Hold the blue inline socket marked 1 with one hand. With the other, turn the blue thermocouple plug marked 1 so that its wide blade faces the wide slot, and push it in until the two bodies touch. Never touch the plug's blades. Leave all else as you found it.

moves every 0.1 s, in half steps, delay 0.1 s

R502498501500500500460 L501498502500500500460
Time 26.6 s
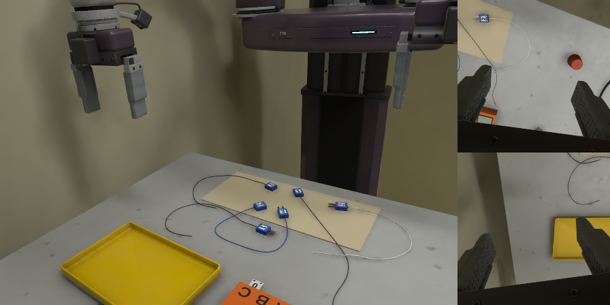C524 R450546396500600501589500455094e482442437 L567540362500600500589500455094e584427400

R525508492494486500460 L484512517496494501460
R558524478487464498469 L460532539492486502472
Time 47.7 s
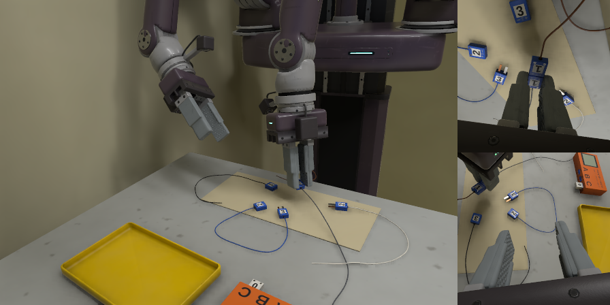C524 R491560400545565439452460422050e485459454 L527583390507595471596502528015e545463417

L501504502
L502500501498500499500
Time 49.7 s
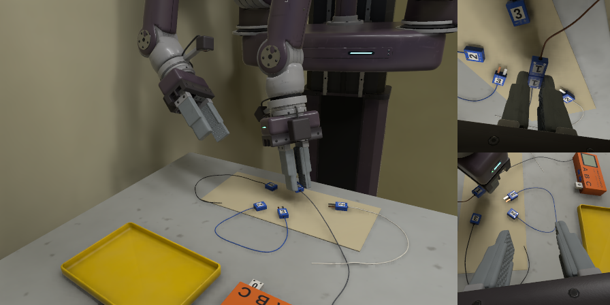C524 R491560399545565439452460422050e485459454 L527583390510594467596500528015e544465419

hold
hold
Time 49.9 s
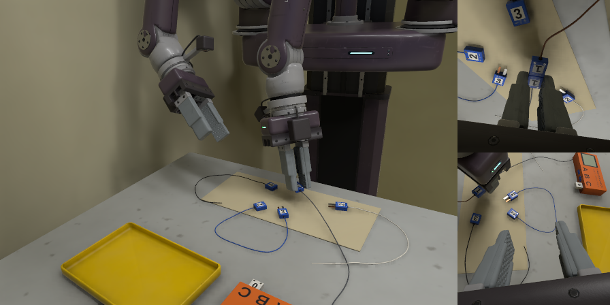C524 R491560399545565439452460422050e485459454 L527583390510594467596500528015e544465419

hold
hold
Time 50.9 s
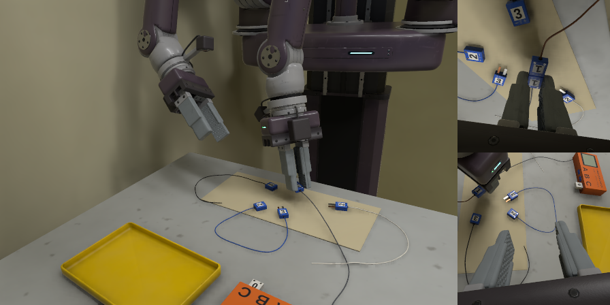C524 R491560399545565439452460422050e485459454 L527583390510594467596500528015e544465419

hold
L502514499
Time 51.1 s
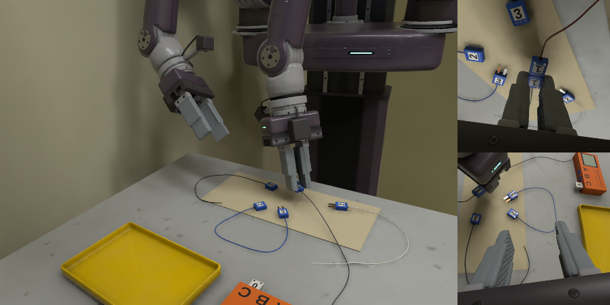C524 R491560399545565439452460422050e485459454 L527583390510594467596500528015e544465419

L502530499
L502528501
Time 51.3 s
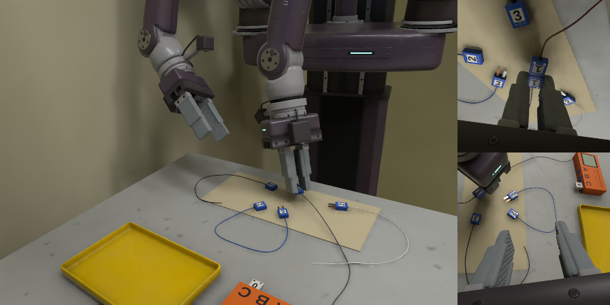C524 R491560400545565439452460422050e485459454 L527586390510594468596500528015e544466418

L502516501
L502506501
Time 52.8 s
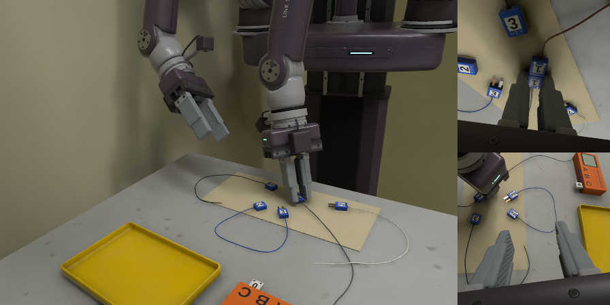C524 R491560399545565439452460422050e485459454 L527589390510594467596500528018e543470418

hold
hold
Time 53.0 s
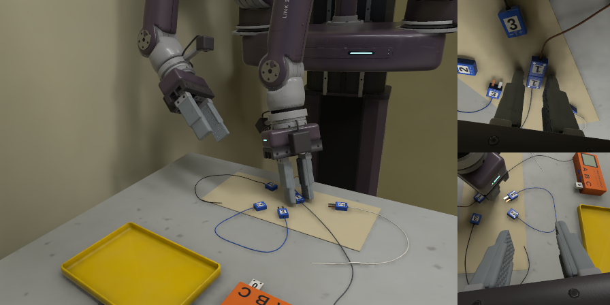C524 R491560399545565439452460422050e485459454 L527589390510594467596500528024e543470418

L502490499
L502474499
L504448493500500500536
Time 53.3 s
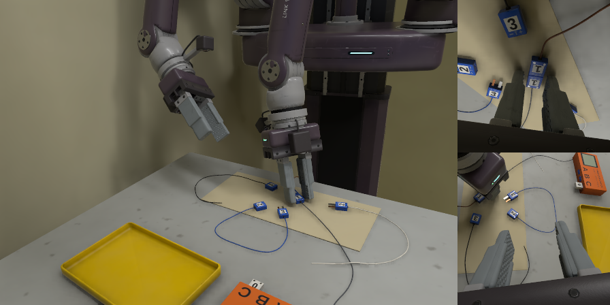C524 R491560399545565439452460422050e485459454 L527589390510594467596500528024e543470418

L508420479
L513404460
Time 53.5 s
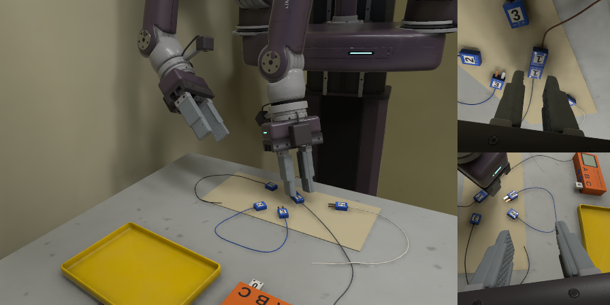C524 R491560399545565439452460422050e485459454 L527581388510594467596500528024e546461418

L519402444500500500500
L517426451
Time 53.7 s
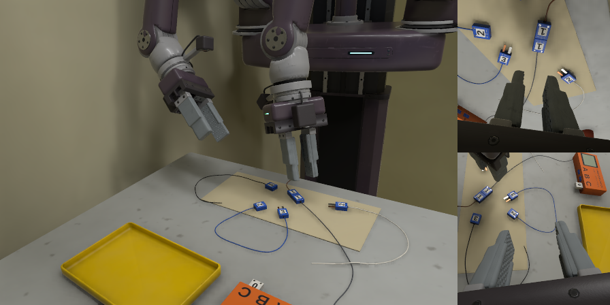C524 R491560400545565439452460422050e485459454 L528574385509594467596500528024e549457417

L511464474
hold
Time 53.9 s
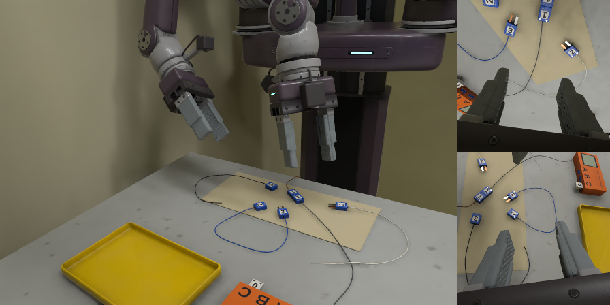C524 R491560399545565439452460422050e485459454 L530565380509594468596500528060e553450415

L502498501
hold
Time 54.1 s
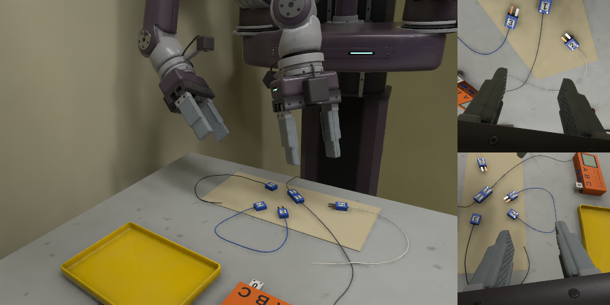C524 R491560399545565439452460422050e485459454 L530564379509594468596500528060e554450414

hold
hold
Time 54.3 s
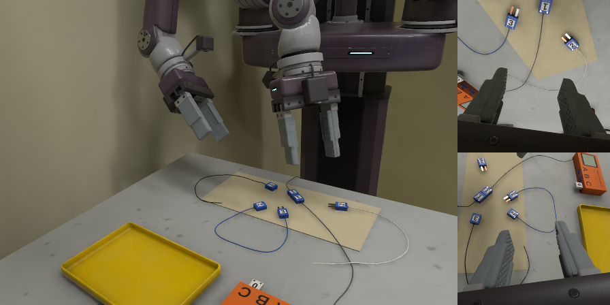C524 R491560399545565439452460422050e485459454 L530564379510594468596500528060e554449415

hold
hold
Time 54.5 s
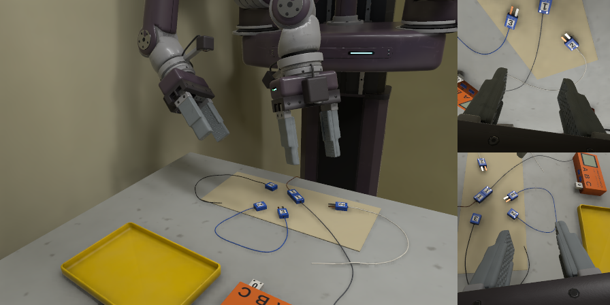C524 R491560399545565439452460422050e485459454 L530564379510594468596500528060e554450415

hold
hold
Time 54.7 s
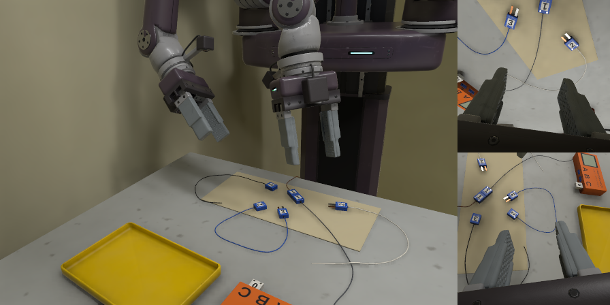C524 R491560399545565439452460422050e485459454 L530564379510594468596500528060e554450415

hold
hold
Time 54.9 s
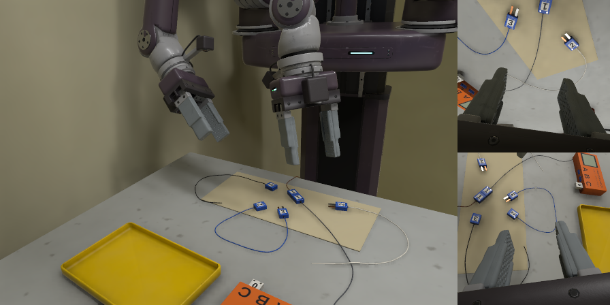C524 R491560399545565439452460422050e485459454 L530564379510594468596500528060e554450415

done
